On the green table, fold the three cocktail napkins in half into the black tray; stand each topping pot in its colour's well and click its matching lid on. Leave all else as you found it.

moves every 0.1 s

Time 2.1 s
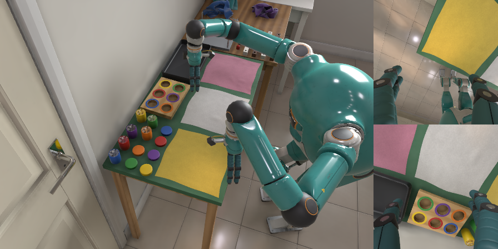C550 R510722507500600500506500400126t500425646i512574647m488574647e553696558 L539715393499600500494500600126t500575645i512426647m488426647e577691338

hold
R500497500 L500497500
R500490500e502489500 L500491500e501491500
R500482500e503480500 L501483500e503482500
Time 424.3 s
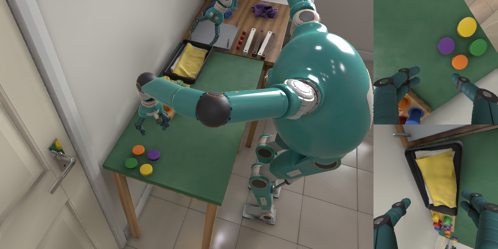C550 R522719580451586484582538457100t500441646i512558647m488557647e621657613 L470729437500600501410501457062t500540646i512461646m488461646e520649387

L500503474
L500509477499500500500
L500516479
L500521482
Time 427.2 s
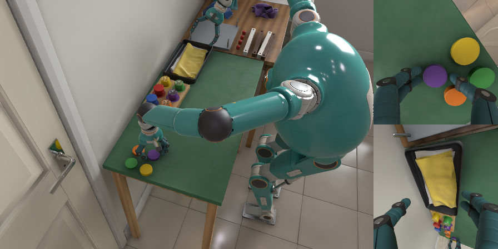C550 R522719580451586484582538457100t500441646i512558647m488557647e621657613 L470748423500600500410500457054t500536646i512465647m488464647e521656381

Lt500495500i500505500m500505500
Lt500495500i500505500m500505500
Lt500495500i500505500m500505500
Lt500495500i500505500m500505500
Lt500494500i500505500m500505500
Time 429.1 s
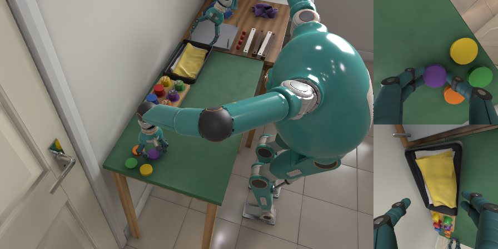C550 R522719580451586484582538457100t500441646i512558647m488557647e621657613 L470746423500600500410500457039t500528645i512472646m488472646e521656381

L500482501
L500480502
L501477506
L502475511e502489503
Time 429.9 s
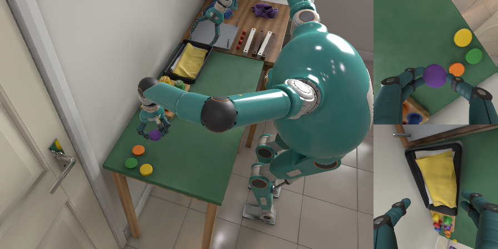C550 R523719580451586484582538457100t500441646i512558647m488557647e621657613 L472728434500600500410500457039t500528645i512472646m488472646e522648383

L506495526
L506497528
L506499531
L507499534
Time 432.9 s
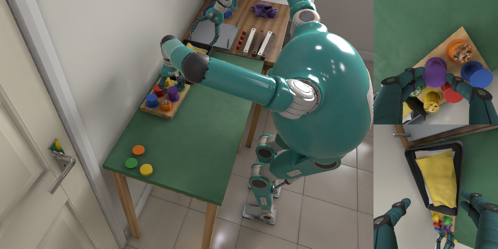C550 R522719580451586484582538457100t500441646i512558647m488557647e621657613 L487733499501600501410501457039t500528645i512472646m488472646e510651432

L500505500
L500505500
L500505500e501499501
L500504500
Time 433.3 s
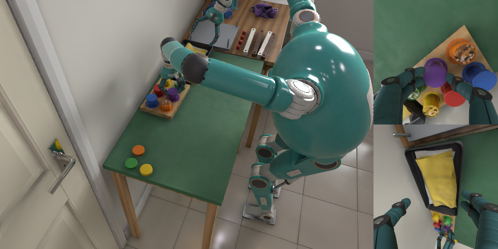C550 R522719580451586484582538457100t500441646i512558647m488557647e621658613 L487735499501600501410501457039t500528645i512472646m488472646e510651433

L500503500
L500505500
L500506500
L500508500
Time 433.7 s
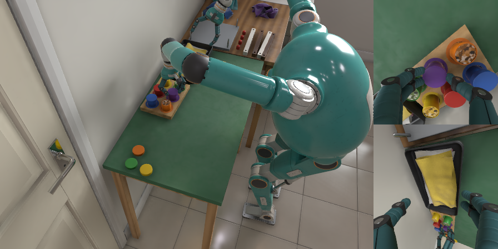C550 R523719580451586484582538457100t500441646i512558647m488557647e621658613 L487736499501600501410501457038t500527645i512472646m488472646e510651433

L500509500t500468487m500527490
hold
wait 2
L500504500
L500500500
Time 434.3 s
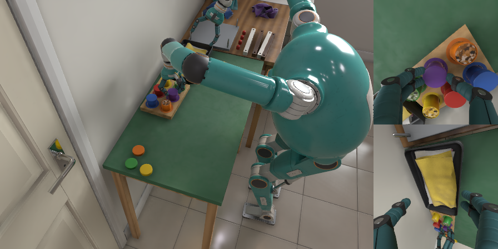C550 R523719580451586484582538457100t500441646i512558647m488557647e621658613 L487736499501600501410501457038t500528645i512472646m488472646e510652433

L500496500
L500493500
L500492500
L500494500
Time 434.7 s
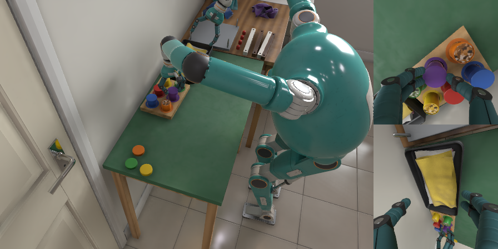C550 R523719580451586484582538457100t500441646i512558647m488557647e621658613 L487733499501600501410501457038t500528645i512472646m488472646e510650433

L500496500
hold
hold
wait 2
L500502500
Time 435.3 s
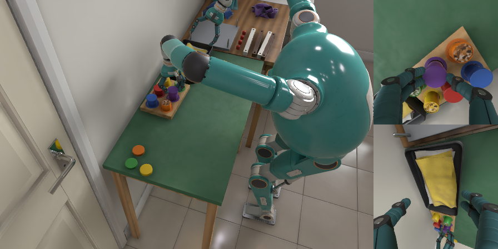C550 R522719580451586484582538457100t500441646i512558647m488557647e621658613 L487733499501600501410501457038t500528645i512472646m488472646e510650433

L500504499
L500505499499500500500
L500506500
L500506500
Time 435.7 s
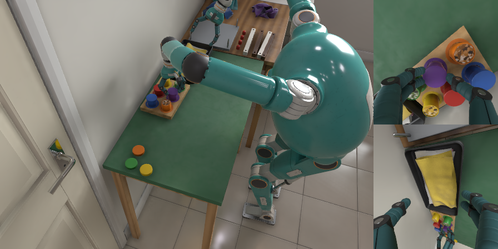C550 R522719580451586484582538457100t500441646i512558647m488557647e621658613 L487735499501600500410501457038t500528645i512472646m488472646e510651433

L500505500
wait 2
Lt500475491i500521493m500521494
Lt500491498i500507499m500507499
Lt500501500i500499500m500499500
Lt500502500i500498500m500498500
Lt500503500i500497500m500497500
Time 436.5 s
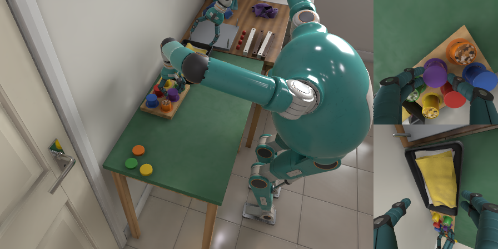C550 R522719580451586484582538457100t500441646i512558647m488557647e621658613 L487736499501600500410501457044t500531645i512470646m488470646e510652434

L500500500t500503500i500496500m500496500
Lt500510500i500491500m500491500
Lt500508500m500493500
Li500495500
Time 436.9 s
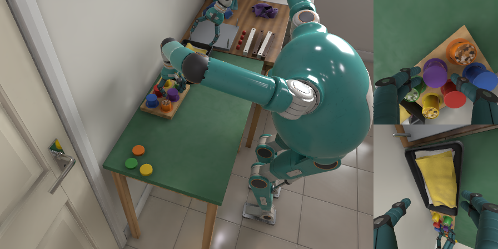C550 R522719580451586484582538457100t500441646i512558647m488557647e621658613 L487736499501600500410501457059t500539645i512462647m488462646e510652434

hold
L500496500
L500488500
L499483498
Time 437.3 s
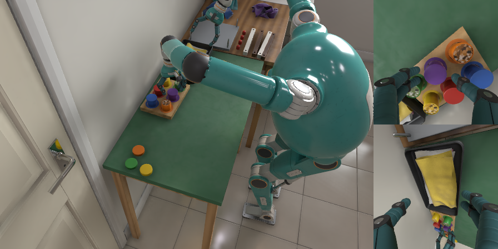C550 R522719580451586484582538457100t500441646i512558647m488557647e621658613 L487732499501600500410501457061t500540645i512462647m488462646e510650433

L498483494
L497486488
L495491479
L493495473
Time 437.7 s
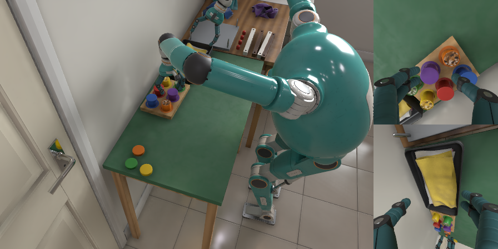C550 R522719580451586484582538457100t500441646i512558647m488557647e621658613 L485727492501600501410501457061t500540645i512462647m488462646e511647427

L493498471
L493500469
L492500467e503496475
L492500465
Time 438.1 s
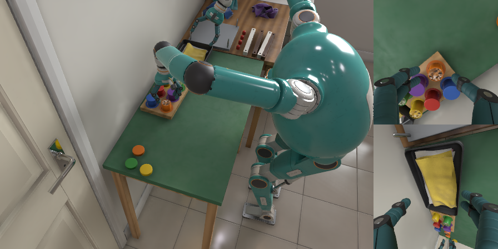C550 R522718580451586484582538457100t500441646i512558647m488557647e621657613 L481727478501600501410501457061t500540645i512462647m488462646e512646416

L491500463
L491502460
L491500460
L490500459
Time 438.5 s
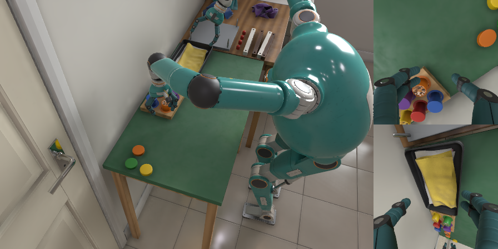C550 R522719580451586484582538457100t500441646i512558647m488557647e621657613 L477727461501600501410501457061t500540645i512462647m488462646e514646402

L490501459
L490501458499500501500
L491501459e511500476
L491501460
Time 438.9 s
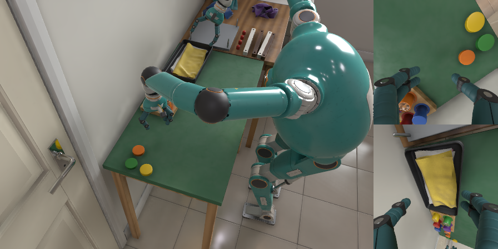C550 R522719580451586484582538457100t500441646i512558647m488557647e621657613 L473728443500600500410500457061t500540645i512462647m488462646e519647390

L491500462
L491501462
L491501465
L492501467
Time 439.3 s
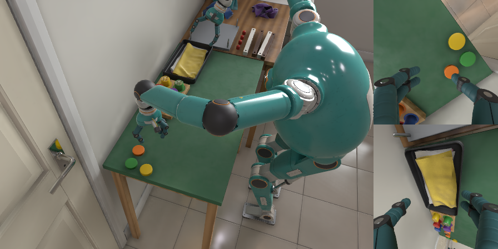C550 R522719580451586484582538457100t500441646i512558647m488557647e621657613 L469728427500600501410500457061t500540645i512462647m488462646e523649381

L493501470
L494502473
L495503475
L495508478
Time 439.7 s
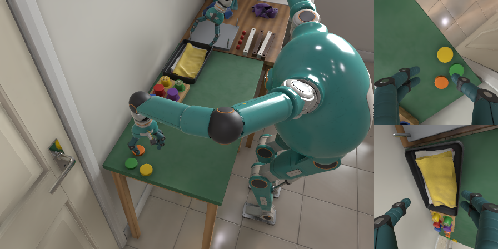C550 R522719580451586484582538457100t500441646i512558647m488557647e621657613 L466729415500600500410500457061t500540645i512462647m488462646e526651376

L495514481e502502497
L496520484
L497521486
L498521487
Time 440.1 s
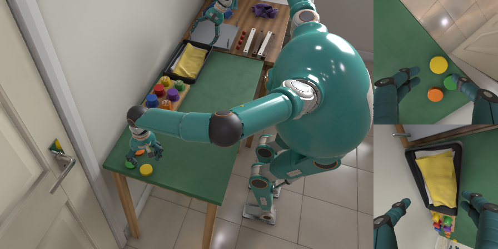C550 R522719580451586484582538457100t500441646i512558647m488557647e621657613 L465738408500600500410501457061t500540645i512462647m488462646e526653375

L498519489
L498514493
L499506497
hold
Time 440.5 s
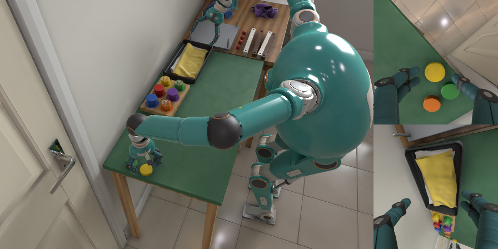C550 R522719580451586484582538457100t500441646i512558647m488557647e621657613 L464742405500600500410500457061t500540645i512462647m488462646e526656375

hold
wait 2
L500502500
L500504501
L500505501
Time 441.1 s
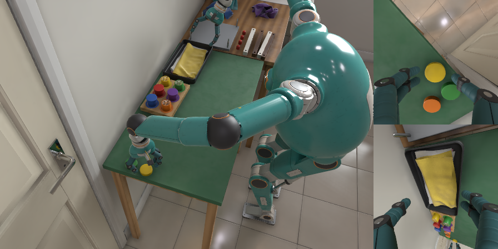C550 R522719580451586484582538457100t500441646i512558647m488557647e621657613 L464743406500600500410500457061t500540645i512462647m488462646e525656375

L500505501
L500506501
L500506501
L500506500
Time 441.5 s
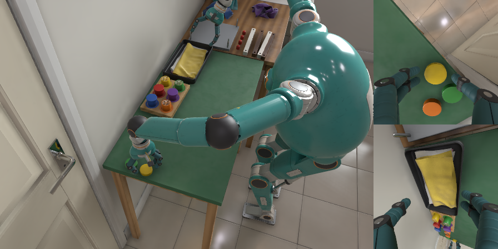C550 R522719580451586484582538457100t500441646i512558647m488557647e621657613 L464746406500600500410500457061t500540645i512462647m488462646e525657375

L500506500
L500506500
L500504500
L500502500
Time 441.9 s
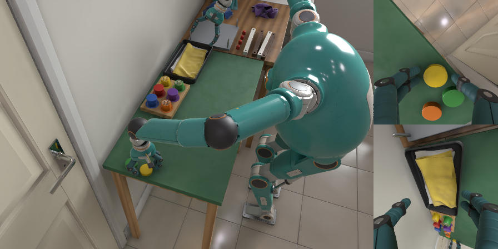C550 R522719580451586484582538457100t500441646i512558647m488557647e621657613 L464748406500600500410500457061t500540645i512462647m488462646e524658376

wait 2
Lt500496500i500504500m500504500
Lt500495500i500505500m500505500
Lt500495500i500505500
Lt500495500i500505500m500505500
Lt500495500i500505500m500505500
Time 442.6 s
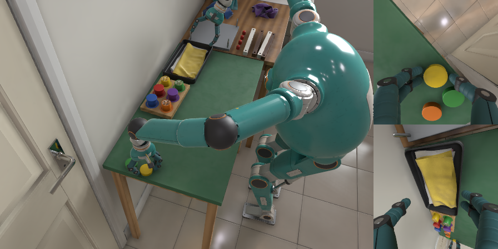C550 R522719580451586484582538457100t500441646i512558647m488557647e621657613 L464748406500600500410500457050t500534645i512467647m488467646e524658376

Lt500496500i500505500m500505500
Lt500496500i500505500m500505500
Lt500496500i500505500m500505500
Lt500499500i500501500m500501500
Lt500487497i500509498m500509498
Lt500475491i500519494m500519494
Lt500466486i500526491m500526491
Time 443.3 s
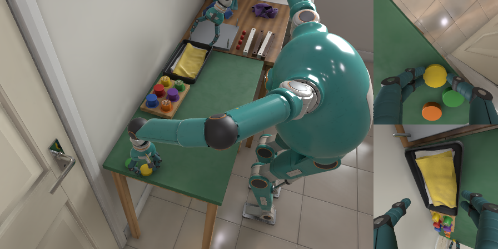C550 R522719580451586484582538457100t500441646i512558647m488557647e621657613 L464748406500600500410500457040t500529645i512472647m488472646e524658376

Lt500468486i500526491
Lt500467486i500527491m500527491
Lt500468486
Li500527490
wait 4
L500493500
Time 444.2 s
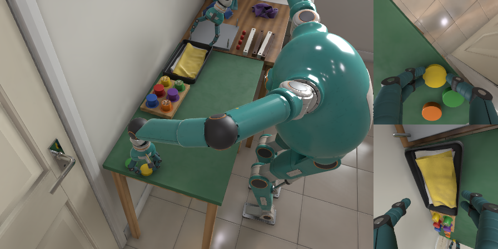C550 R522719580451586484582538457100t500441646i512558647m488557647e621657613 L464748406500600500410500457039t500528645i512473646m488472646e524658376

L500487500
L500483500
L500482501
L500479505
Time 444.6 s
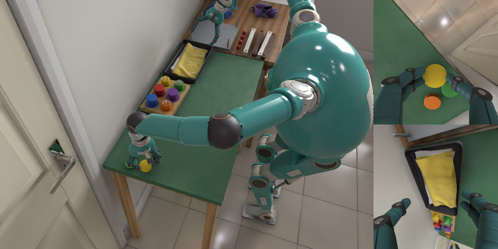C550 R522719580451586484582538457100t500441646i512558647m488557647e621657613 L464740406500600500410500457039t500528645i512473646m488472646e526656374

L501478509
L501476514
L502477517e499489506
L502482520
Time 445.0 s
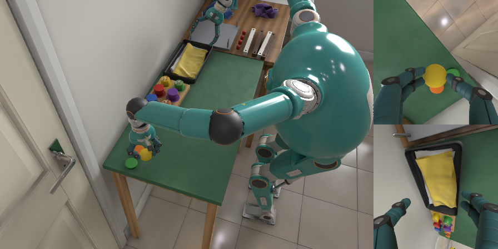C550 R522719580451586484582538457100t500441646i512558647m488557647e621657613 L465730413500600500410500457039t500528645i512473646m488472646e526652375

L502487522
L502493523
L502497523
L503499526
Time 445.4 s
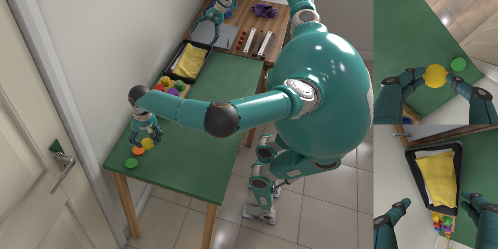C550 R522719580451586484582538457100t500441646i512558647m488557647e621657613 L466727423500600500410500457038t500528645i512473646m488472646e524650379

L503499528
L503499530
L503499531
L503500533
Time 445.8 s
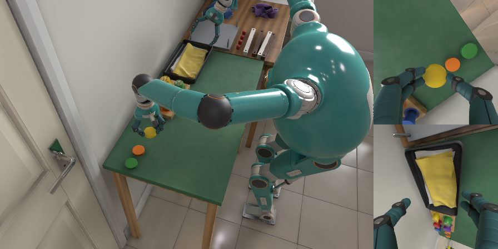C550 R522719580451586484582538457100t500441646i512558647m488557647e621657613 L467727436500600500410500457038t500528645i512473646m488472646e520649386

L504500535e490496522
L504499536e491495523
L504499537e490496526
L504500538
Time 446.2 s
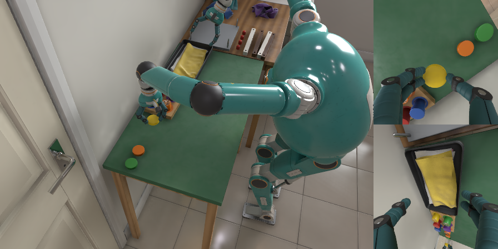C550 R522719580451586484582538457100t500441646i512558647m488557647e621657613 L469727452500600500410500457038t500528645i512473646m488472646e516647397

L504500539
L504500539
L504499539
L505499539
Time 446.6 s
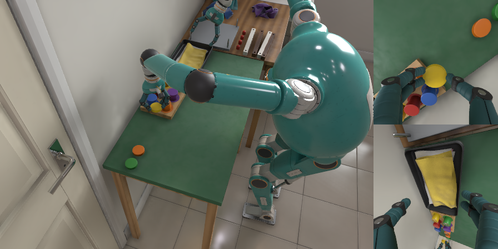C550 R522719580451586484582538457100t500441646i512558647m488557647e621657613 L471726470500600500410500457038t500528645i512473646m488472646e512648409

L505500539501500500500
L504500538
L504500537
L504500536
